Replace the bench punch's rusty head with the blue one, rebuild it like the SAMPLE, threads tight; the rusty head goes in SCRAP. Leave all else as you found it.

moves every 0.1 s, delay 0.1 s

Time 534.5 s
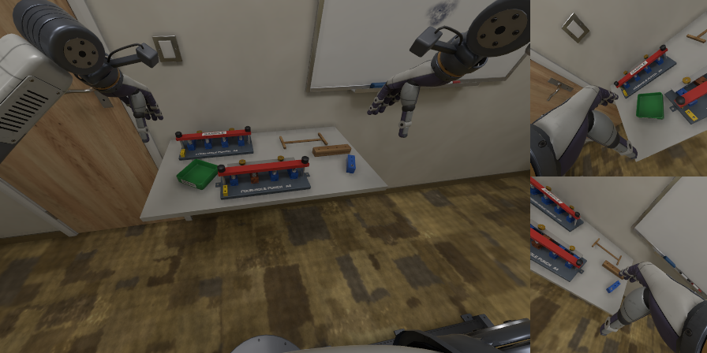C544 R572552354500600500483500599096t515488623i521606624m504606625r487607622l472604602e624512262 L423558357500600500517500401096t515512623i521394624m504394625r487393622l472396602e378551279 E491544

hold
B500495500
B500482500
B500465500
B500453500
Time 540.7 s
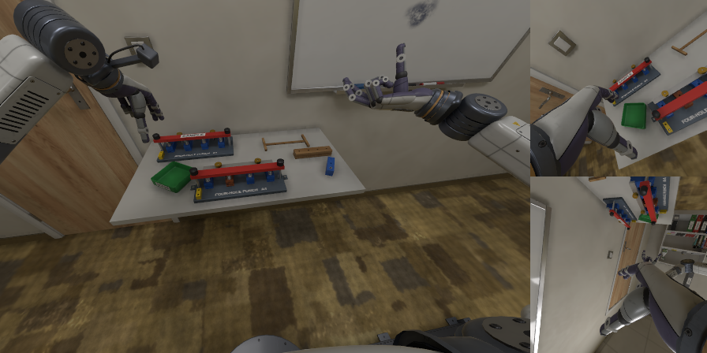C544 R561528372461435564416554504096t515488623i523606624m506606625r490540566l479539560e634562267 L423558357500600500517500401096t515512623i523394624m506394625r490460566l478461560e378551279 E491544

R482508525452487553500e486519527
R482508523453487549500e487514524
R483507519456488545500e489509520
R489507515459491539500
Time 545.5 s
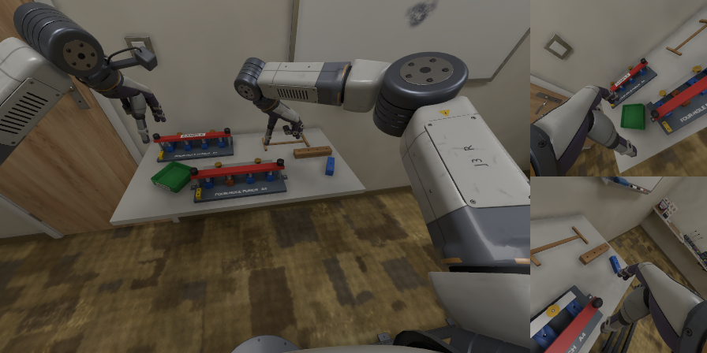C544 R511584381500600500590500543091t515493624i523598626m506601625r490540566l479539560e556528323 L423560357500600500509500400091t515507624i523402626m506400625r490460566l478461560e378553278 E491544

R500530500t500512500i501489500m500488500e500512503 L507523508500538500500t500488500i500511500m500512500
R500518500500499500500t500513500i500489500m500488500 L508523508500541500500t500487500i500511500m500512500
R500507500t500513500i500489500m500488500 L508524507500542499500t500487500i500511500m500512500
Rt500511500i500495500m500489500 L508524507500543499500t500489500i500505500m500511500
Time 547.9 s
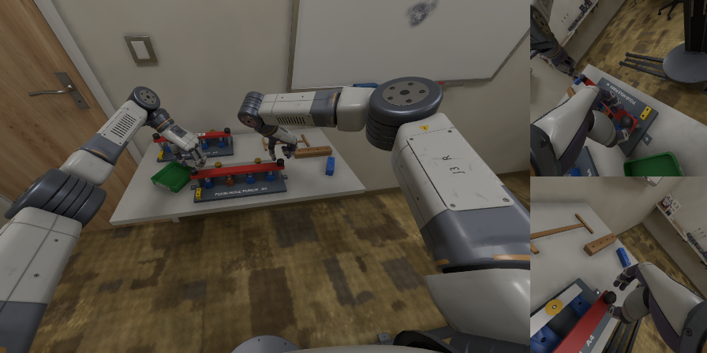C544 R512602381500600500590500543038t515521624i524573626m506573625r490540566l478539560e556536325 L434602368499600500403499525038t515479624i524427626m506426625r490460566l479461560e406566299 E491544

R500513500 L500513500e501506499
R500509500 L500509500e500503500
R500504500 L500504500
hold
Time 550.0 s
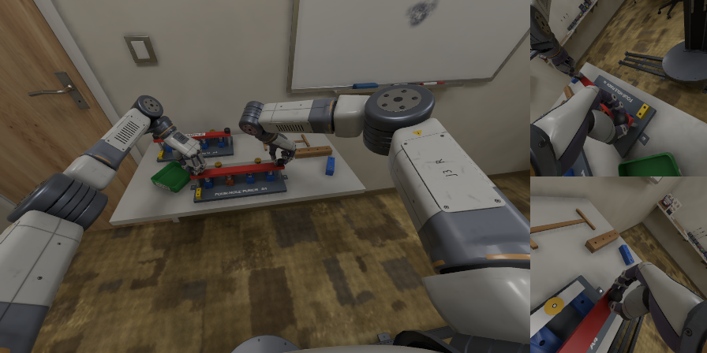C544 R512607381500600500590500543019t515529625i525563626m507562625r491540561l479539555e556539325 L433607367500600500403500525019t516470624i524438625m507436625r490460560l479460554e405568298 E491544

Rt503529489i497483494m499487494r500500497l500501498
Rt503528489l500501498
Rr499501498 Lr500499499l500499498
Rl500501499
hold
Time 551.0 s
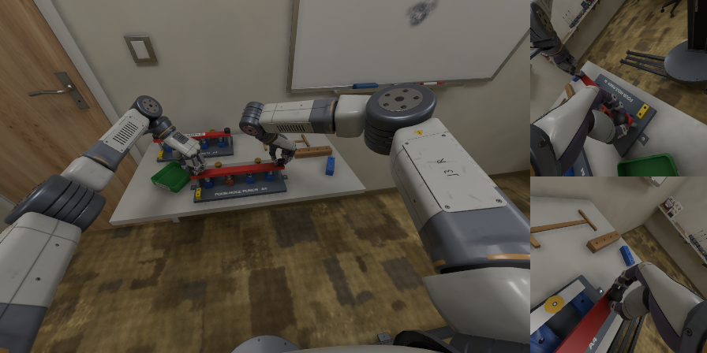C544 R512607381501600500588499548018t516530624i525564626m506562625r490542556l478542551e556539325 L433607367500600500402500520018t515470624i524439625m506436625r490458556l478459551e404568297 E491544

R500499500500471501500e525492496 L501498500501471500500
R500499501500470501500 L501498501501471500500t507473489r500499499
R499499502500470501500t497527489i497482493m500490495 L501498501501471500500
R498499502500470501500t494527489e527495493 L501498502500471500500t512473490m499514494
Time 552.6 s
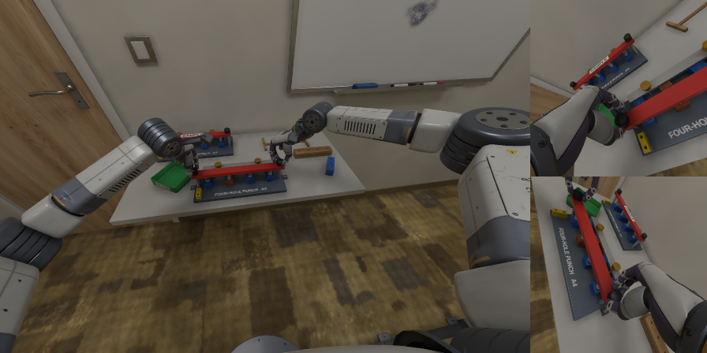C544 R511607381500600500417500556020t524528624i525565626m504561625r490543556l478542551e593544316 L434607368500600501528501404021t507472623i525438625m506434625r490457556l478459551e386579282 E491544

R500500499500456500500t500504499e478543511 L500500500499456500500t507486497i497508498m500506498r500501506l501501505e531502523
R500500499500449500500t491506499i499496499m502499500r500497510l501497508 L501499500499450500500t504478494i498512497m500508497r500499499l500499499
R500500499500447500500t491512497i498492498m502495498r500497508l501498506 L502500500499448500500t503475492i498513496r500500497l501500498e543496528
R500499499500454500500t494519494i498489496m501491496r500499503l500499502 L502500500500455500500t503479494i498512496r500500497l501499498e526468525
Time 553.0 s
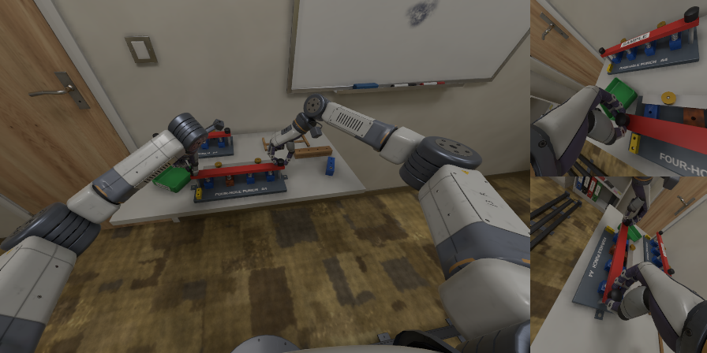C544 R511607381500600499401500484019t521529624i524563625m506562625r490540563l479539557e580561322 L433606368500600501586500449018t509471624i525438626m507437625r490459561l479460555e402580293 E491544

R500499500500461500500t498519494i498491497m500490496r500500497l500501498 L501500500499461500500t504484496i498508497m499505498r500500497l500499498e516449521
R500500500501468499500t500511497i499495499m500494498r500500499l501500499 L500499500499468500500t503492498i499505498m500503499r500500499l500500499e514448517
R500499500501481499500t500502500i499500500m500499500r500500502l500500501 L500499500499481500500t501499500i500501500m500501500r500500501l500501501e510468509
R500499500500492499500t500498500i500502500m500502500r500500502 L500499500500493500500t501502500i500499500m500499500
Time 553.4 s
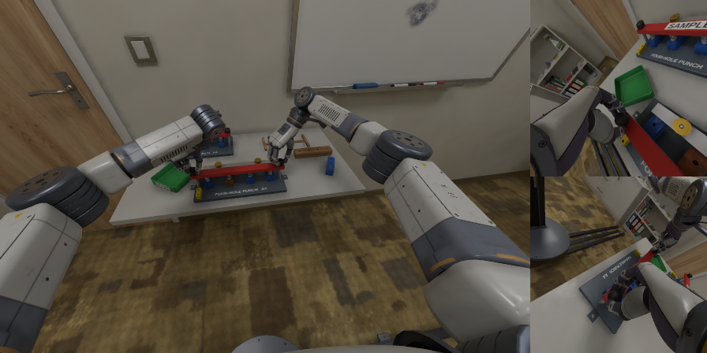C544 R511606381499600500417499445019t520528624i524563625m506562625r490540561l479540555e566560325 L434606368499600500599501489019t508470624i525437626m506436625r490459560l478460554e407565299 E491544

R501499500500498499500t499496500i500504500m500504500l500500501 L500499500500498499500t501504500i500497500m500497500e501493501
R500498500t499494500i500508500m500509500r500500501l500500501 L500498500t502507500i500490500m500493500r500500501l500500501e500492501
Rt496494500m500508500r500500502l500500502 L500497500500500500500t505508500i499490499m500493500r500500502l500500502e499491500
R500499501500508500500t496498500 L500499500500508500500t505503501i499495500m500497500r500501503l501501502e493487498
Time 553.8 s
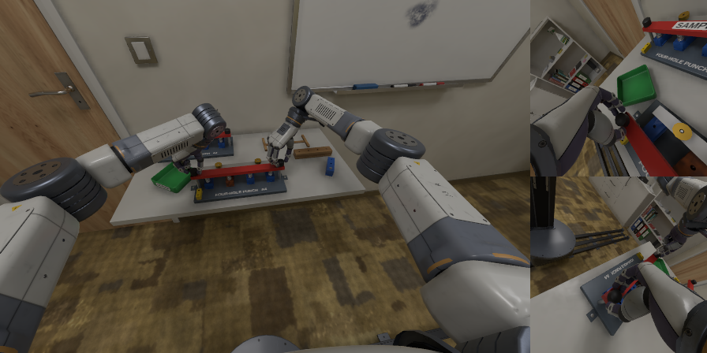C544 R511607381500600500419500442031t520523625i524569625m506569625r490540563l478540557e563559326 L434606368500600500600500492031t509476624i525430626m506430625r490459562l478460556e408560300 E491544

R500499501500527500500m501501500r500500502 L499499501500527500500r500500502l501501503
R501500500500544499500t498501500l501500501 L499500500500544500500t502499500r500500502l500500502
R502498499501552500500r500500501 L500499498500551500500i500501500r500500502
R500499499501553501500 L500499498500553500500t501500500l500500501
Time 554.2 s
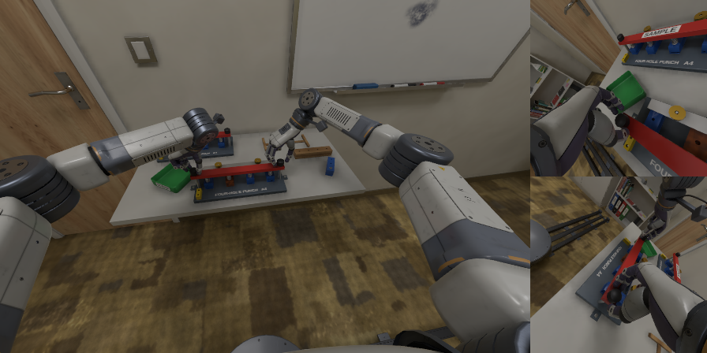C544 R511606381501600499402501480035t516522625i524572625m507572625r490540565l479540559e575561323 L434606368500600500587500451035t514478624i524428626m506429625r490460565l478461559e400557296 E491544

R500499500500550501500l500499501e541490483 L499500500500550500500e463489474
R499500500500546501500 L500500501500546500500
R500499500500544501500 L500499500500543500500
R500500499500543501500 L500500500500542499500
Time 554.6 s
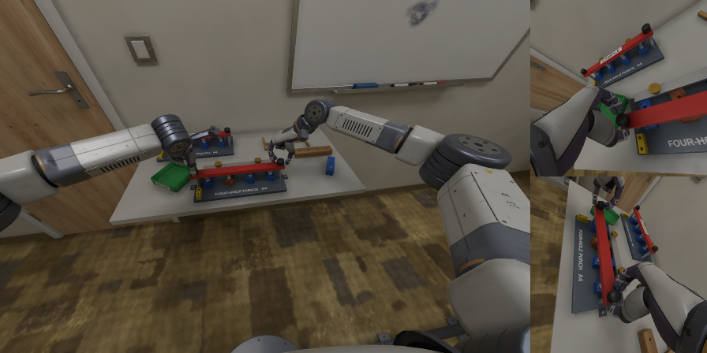C544 R511606381501600500412501547035t515522625i524572625m507572625r490540566l479539560e593557317 L434605368499600500537500407035t514478624i524428626m506429625r490460566l478461559e385553286 E491544

R499500500500542500500e503492498 L499500500500542499500e481502482
R499500500500542500500 L499501501500542499500
R499501500500543500500 L499500501500542499500
R500501501500544500500 L499501501500542500500
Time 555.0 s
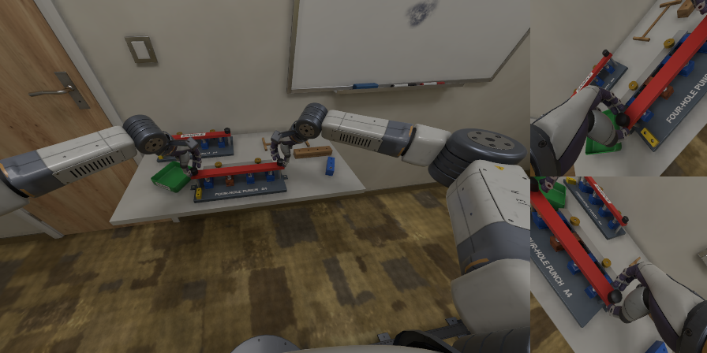C544 R511606381500600500453500588035t515522625i524572625m507572625r490540566l479539560e595554316 L434606368499600500478500402035t514478624i524428626m506429625r490460566l478461559e378554279 E491544

R500500501500544500500 L500500501500543500500
R500500501500543500500e471494513 L500502500500543500500
R500501501500544500500 L500501501500544500500e515520514
R500501501500549499500 L500501501500549500500e526525522
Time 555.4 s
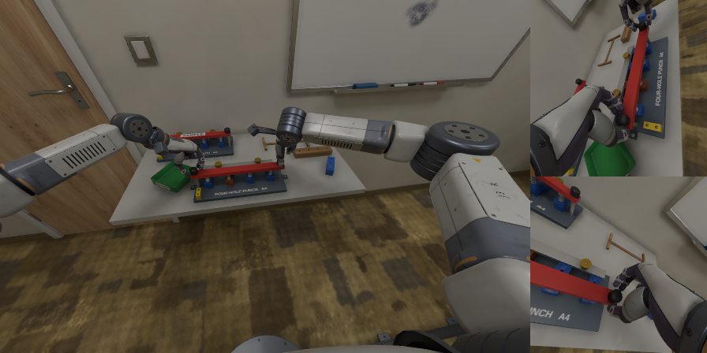C544 R511606381499600500513500599035t515522625i524572625m507572625r490540566l479539560e586552320 L433605368499600500427499432035t514478624i524428626m506429625r490460566l478461559e379558279 E491544

R500501500499554499500t500505500i500495500m500495500 L500501500500554500500t501495500i500506500m500504500
R500502500499556500500 L500502500500556500500
R500502499499554500500t500505500i500494500m500495500 L500501500500554500500t500495500i500506500m500505500
R500501499499539499500t499505500i500495500m500495500 L501500500500539500500t500496500i499502500m500505500
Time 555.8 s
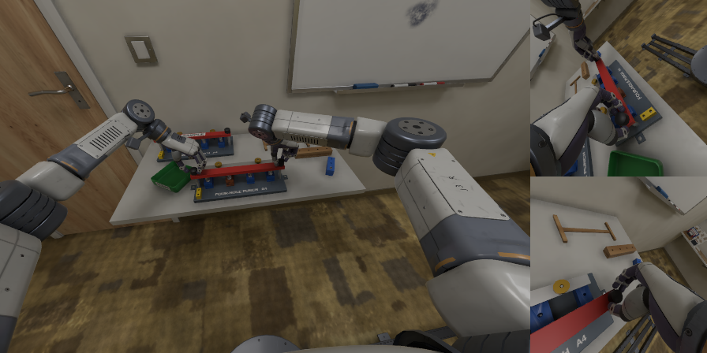C544 R512606381499600500577500564026t515526625i524567626m507567625r490540566l479539560e569553325 L434606368500600500400500500027t515474624i524433626m506432625r490460566l478461559e392565290 E491544

R499501499499518499500t500505498i499498499m500498499 L501499500500519501500t500499500i499502499m500501500
Rt501514496i499495498m499495498r500500498l500501498e494487500 Lt500492498i499505499m500502499r500500499l501500499e507497503
R500500499500500500500t503523491i498490496m499490495r500500497l501500497 Lt501483495i499510497m500506497r500500497l501500497
Rt503525491i498487496m499488495l501501497 Lt501480494i499510497m499508497
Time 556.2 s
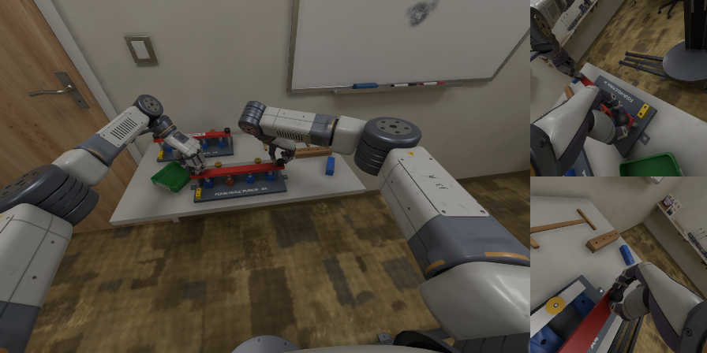C544 R511607381500600500590500543021t515529624i524565625m506565625r490540565l479539558e559554327 L434606368500600500403500525022t516472624i523436625m506435625r490460565l479461559e404563298 E491544

Rt503525491i498486496m500488495r500500497l501501497 L500499500500499500500t501480494i499511497m499509497r500500497l501500497
R501498500500485500500r500500497 L500499500500484500500r500500497l501499497
R501498500500463500500l500500498 L500499500500463500500m500508497e457508473
R500498500500449501500i498488496r500500497l500500498 L500499500501449500500r500500497l500500498
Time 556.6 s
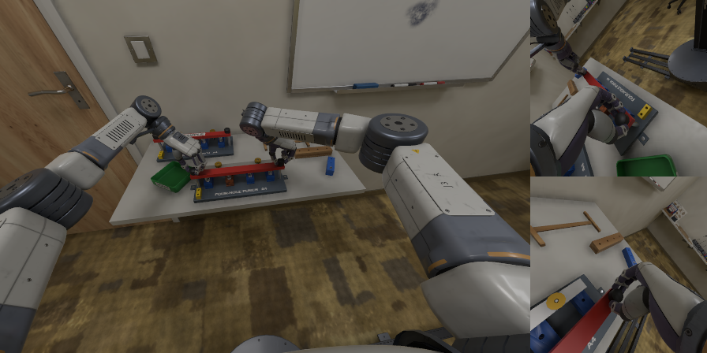C544 R511607381500600500583500555019t515530624i524564625m506564624r490540561l479540555e560552326 L434607368500600500401500511019t516471624i524437625m506436625r490460561l479461555e401564296 E491544

R500498500500445501500 L500499500501445500500t501480493l500500498
R500498500500446500500t502524491r500501497l500501498e548496486 L500499500500446500500r500499497
R500498501500451500500 L500499500500451499500t501484495i498509497m500506498l500499498e473491475
R500498501500454501500t502523492i498489497m499490496l500501498 L500499500501454499500
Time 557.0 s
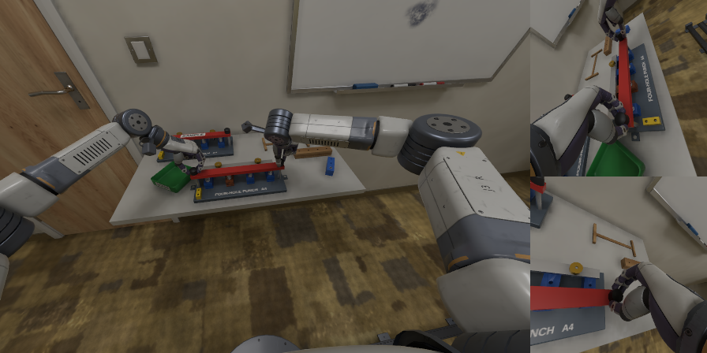C544 R511607381501600500523500597019t515530624i524564625m506564624r491541558l479541553e579550323 L433607368499600500420499440019t515471624i524437625m506436625r490460558l479460553e383566282 E491544

R500498500500455501500r499501499 L500499500501455500500i498508497r499499499l500499499
R500498500500454501500e526500487 L500499500500454500500t502486496i498507498m500505498l500499499e496496496
R500498501500456501500t501522492m500491496r499501499 L500499500500455499500t502485496i498508498m500506498r500499499
R500498501500458501500t501521493i498490497r500501499e511501494 L500499501500458499500t502484495m500507497r500499499
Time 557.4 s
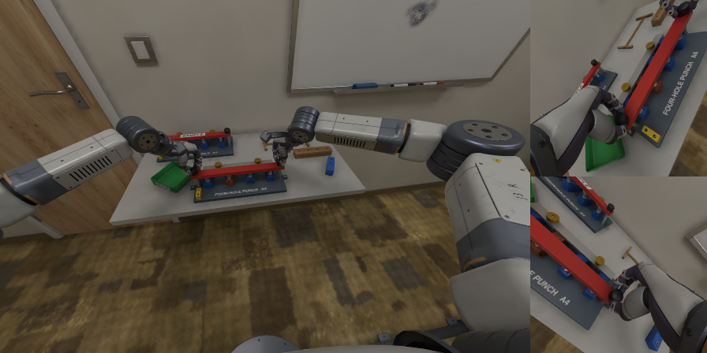C544 R511607381501600499460501592019t516530624i524564625m505564624r490542557l478541551e592550317 L433606368499600500471500404020t515471624i524437625m506436625r490459557l478459551e377562277 E491544

R500498501500459501500t501520494m501492497 L500499501500459500500i499509497r500498499l500499500
R500498501500460501500i498491497 L500499500500459500500t502489497i499506498m500504498
R500498501500460501500t500519494 L499499500500459500500t502488497i499507498m499505499
R499498501500458500500t500518494m500493497e485525508 L499499500500458500500t503486496i498508498m499506498e526498523
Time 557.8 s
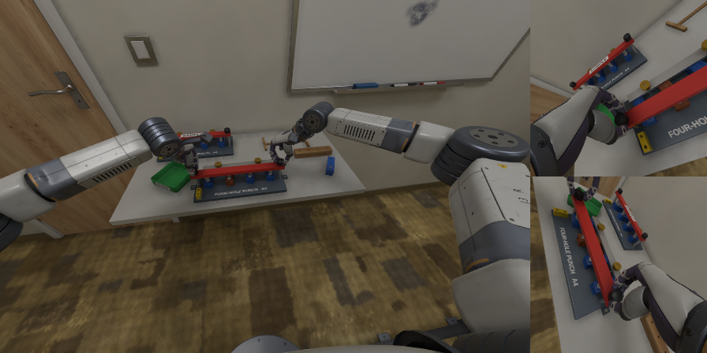C544 R512607381501600500417501555019t516530624i524564625m506564625r490543556l478541551e595553316 L434606368500600501528500404020t515471624i524437625m507435625r490457556l478458551e382562282 E491544

R499498501500455500500t499517494i498492497e473530512 L500499501500455500500
R500499501499450500500t499516495m500494498 L500499500500450500500t502488497i499507498m500504498
R499499501499446501500t499517494i498491497m500493497 L500499500500446500500i499506498e543500529
R499499500499446501500t499521492i498488496m500491496 L500500500499446500500t501487497i499507498e544489527
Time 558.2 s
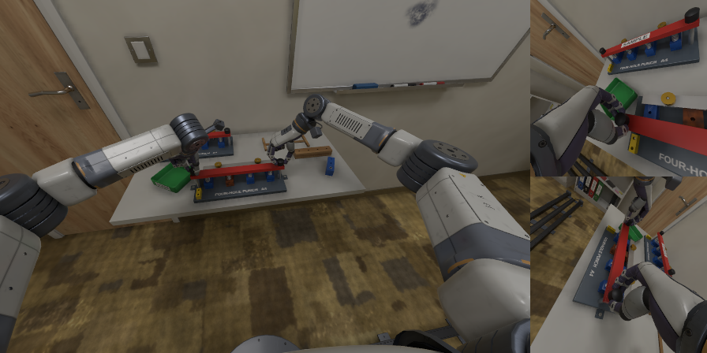C544 R512607381501600500400501492020t516530624i524565625m506564625r490543556l478541551e585563320 L434606368500600501582500442020t515472624i524437626m506436625r490457556l478458551e393563292 E491544

R499498500500453500500t499513496i499493498m500494498 L500499500499454500500t501492498i499504499m500503499e539482522
R499498500500473500500t500502500i500499500m500499500 L500499500500473500500t500499500i500501500m500501500e521483511
R499498499500489499500t500498500i500502500m500502500 L499499499500490500500t501502500i500498500m500499500
R499498499t499496500i500504500m500504500 L500498499t501504500i500496500m500496500e501493501
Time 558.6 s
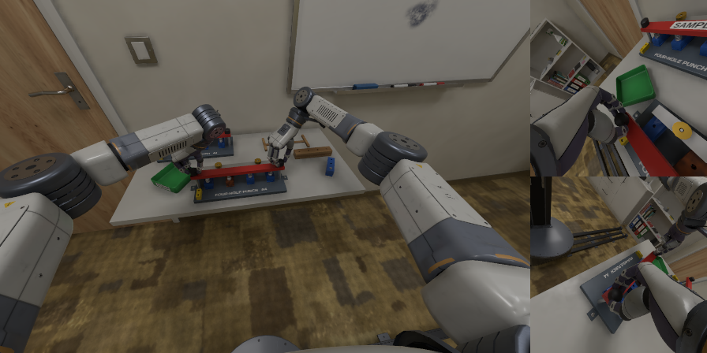C544 R512606381499600501418500443021t517529624i524566625m506564625r490543556l478541551e565560326 L434606368500600501600500491022t514473625i524437626m506435625r490457556l478458551e407557300 E491544

R499497500499499499500t499494500i500506500m500506500r500499501l500499501 Lt501506500i500491500m500493500r500501501l500501501e501491501
R499498499t499494500m500505500r500497503l501498503 L500498500r500501502l500500503
R500499499500508500500t499496500i500502500r500498506l500498505 L500499500500508500500t500502500i500496500r500502506l500501504
R501501500500527500500t499499500 L500500500500527500500r500501504l501502506
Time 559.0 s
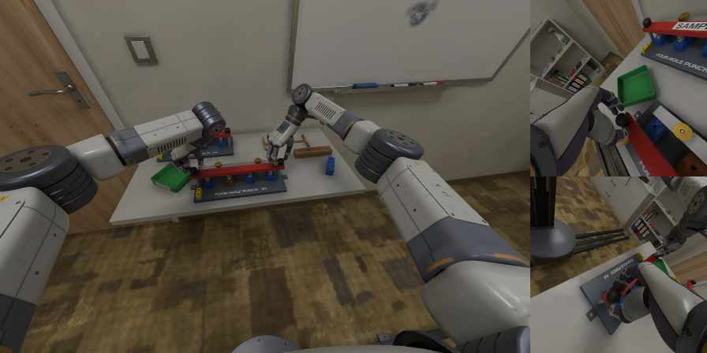C544 R511605381500600500418500442034t516523624i524571625m506571625r490540558l479540553e562560326 L434605368500600500600500491035t515478625i524428626m506429625r490458558l478458553e408554301 E491544

R501500500500544500500r500500503e559507486 L500500500500544500500r500503504e465483483
R501499499500553500500r500500502l501500502 L500499499500552500500r500502503l500500502
R500499498500555501500r500500502 L500499499500554500500r500501503l500500502
R499500499500552501500r500500502l501500502 L499500499500551500500
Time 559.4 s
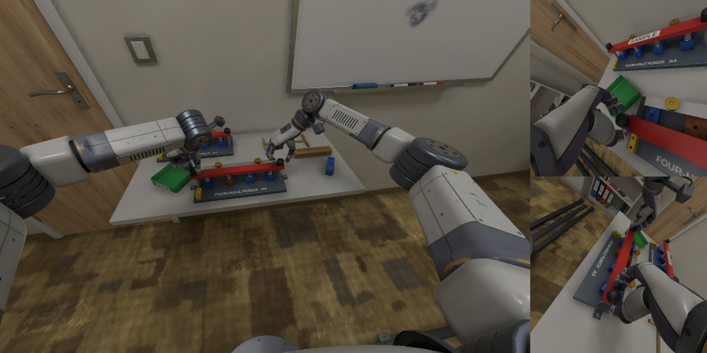C544 R511606381501600500400501500034t515522624i524571625m506572625r490540563l479539557e581562322 L433605368500600500577500436035t515478625i524428626m506428625r490461563l478460558e396550294 E491544

R499500500500547501500r500500502l500500502e530487486 L499500500500547500500r500500502
R499499500500544501500r500500502 L500500500500544499500r500499502l501501501
R500499500500543501500l500500501 L500500500500543499500
R499500500500543500500e502494499 L500499501500543499500e487503488
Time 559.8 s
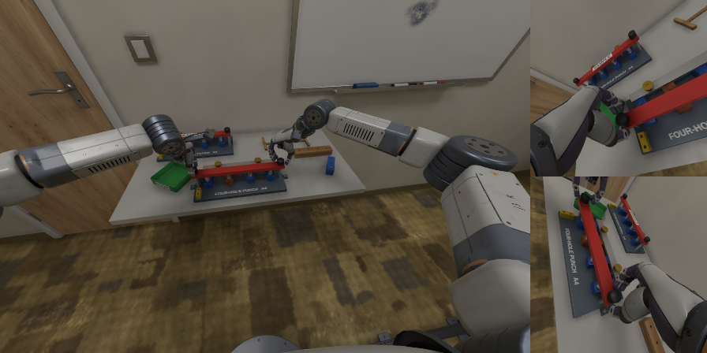C544 R511605381500600500421500561034t515522624i524571625m506572625r490540565l478539559e594558316 L434605368499600500521500402035t515478625i524428626m506428625r490460566l479461560e383551284 E491544

R500500500500543500500 L499500501500543499500
R499501500500542500500 L499501501501542499500
R500501501500542500500 L499502500501541499500
R499501501500543500500 L500500501500542500500
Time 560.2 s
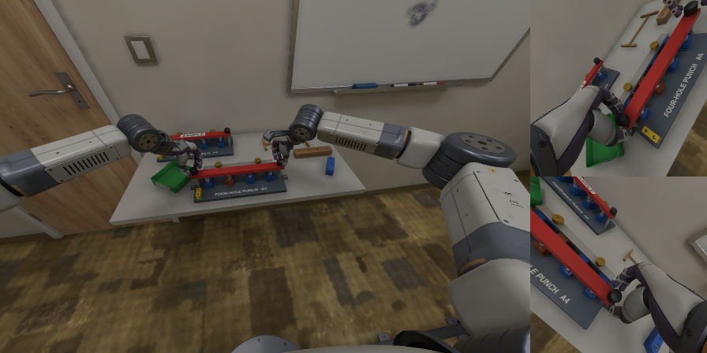C544 R511606381500600500469500595034t515522624i524571625m506572625r490540566l479539559e593556317 L433606368499600500462500408035t515478625i524428626m506428625r490460566l479461560e377553278 E491544

R500501501500543500500e472496513 L500500501500543500500
R500501500500544500500 L501500501500544500500e516523515
R500501500500549499500 L500501500500548500500
R499501500499553499500t500504500i500496500m500496500 L500503499500553500500t500495500i500506500m500504501
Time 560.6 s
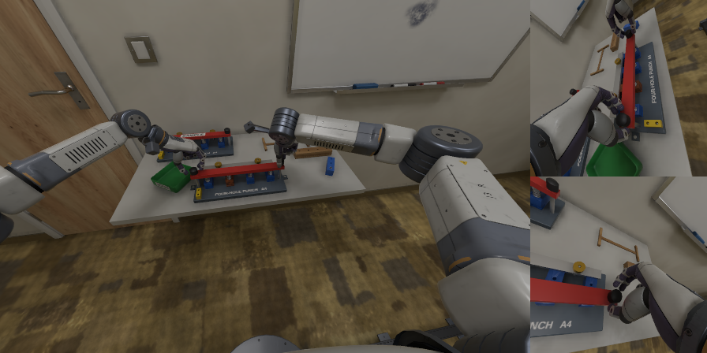C544 R511606381499600500530500595034t515522624i524571625m506572625r490540566l479539559e583555322 L434606368500600500416500446035t515478625i524428626m506428625r490460566l479461560e380560281 E491544

R499501500499555500500t500505500i500495500e449505512 L500502501500555500500
R500502500499553500500i500495500m500496500 L500501501500554500500t500495500i500506500m500505500
R501501499499538499500t500504500i499495500m500496500e464488506 L501499500500538500500t500495500i500504500m500506500
R500501499499518499500t500499500m500496500 L501499499500518501500t500496499i499503499m500503499
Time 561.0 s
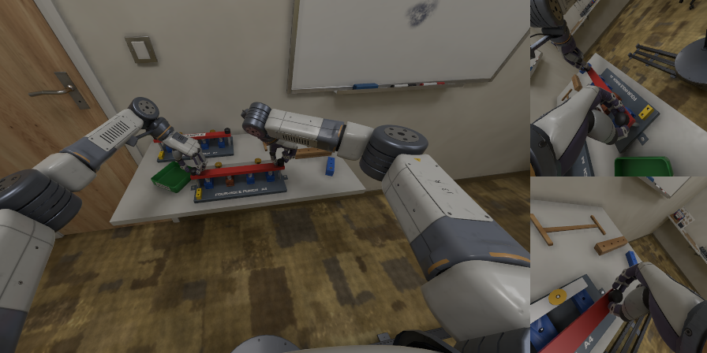C544 R511607381499600500586500550025t515527624i524566625m506567625r490540566l479539559e563557326 L434607368501600500402501517025t516473625i524434626m506433626r490460566l479461560e398563294 E491544

Rt500506498i499497499m500498499 Lt500487497i499507498m500506498r500500498l500500498
R500500499t501518494i499493497m500494497r500500498l500501498 Lt501477492i498511496m500509495r500500497
R500500500500499500500t502527491i498488496m499489495r500500497l501500497 L500500501500499501500t502472490i498513496m499511495r500500497l501500497
R500499500500484500500i498487496r500500497l501501497 L500499501500484501500r500500497
